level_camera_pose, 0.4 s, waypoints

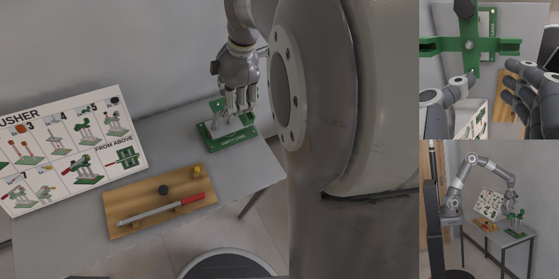R 90 542 435, 0 100 1, 38 1 -93, 44, tips 0 -35 176, 30 33 178, 0 33 178, -30 32 178. Base. Camera 804, 6 87 49, 100 -7 0
R522636359500600501538501407044t500500500i500500500m500500500r500500500 B500500500

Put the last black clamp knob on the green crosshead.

R508641344500600500585500448044i500499500
